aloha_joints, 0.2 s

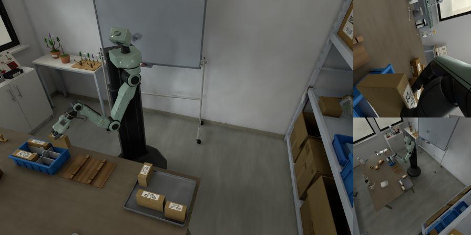R joints 85 25 122 2 -97 -54, 122 -598 257, -42 -45 -79, 73 -68 0, 20, tips 20 29 149, 20 82 150, 8 54 75, -13 52 68. Torso joints 572. Base. Camera 1523 -495 1334, -67 42 -62, 52 85 2
[1.485, 0.439, 2.131, 0.043, -1.688, -0.939, 0.17, 0.020, 0.029, 0.149, 0.020, 0.082, 0.150, 0.008, 0.054, 0.075, -0.013, 0.052, 0.068, 0.572, 0.000, 0.000, 0.000]

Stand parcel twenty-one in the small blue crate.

[1.552, 0.461, 2.047, 0.048, -1.618, -0.959, 0.04, 0.021, 0.045, 0.145, 0.022, 0.068, 0.146, 0.008, 0.054, 0.075, -0.013, 0.052, 0.068, 0.572, 0.000, 0.000, 0.000]
